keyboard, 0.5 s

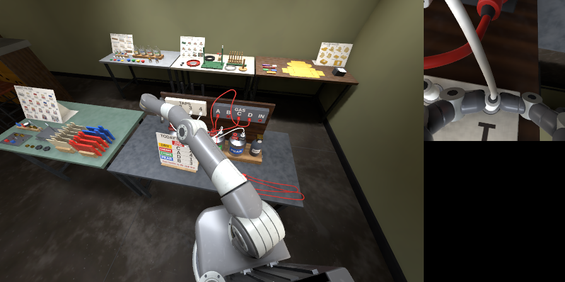R -307 680 854, 17 74 65, -98 12 13, 11, tips 0 -21 157, 30 95 176, 0 14 158, -30 94 176. Base. Camera 1729, 0 77 64, 100 0 0

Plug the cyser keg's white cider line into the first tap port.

> a3 f1 s11 x11
